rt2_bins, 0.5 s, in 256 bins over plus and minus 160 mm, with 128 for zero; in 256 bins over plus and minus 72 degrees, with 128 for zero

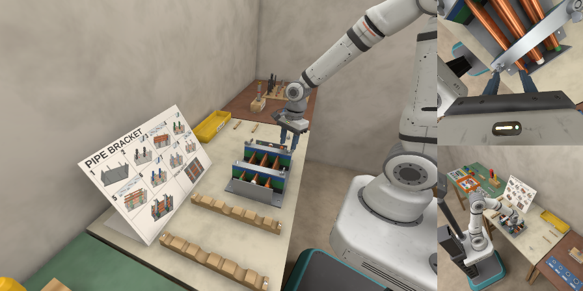R 417 -37 111, 1 0 -100, 94 -34 1, 46. Base. Camera 185 661 558, 55 -63 -54, -77 -64 -4

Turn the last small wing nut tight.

0 120 143 126 128 128 135 202 128 128 128
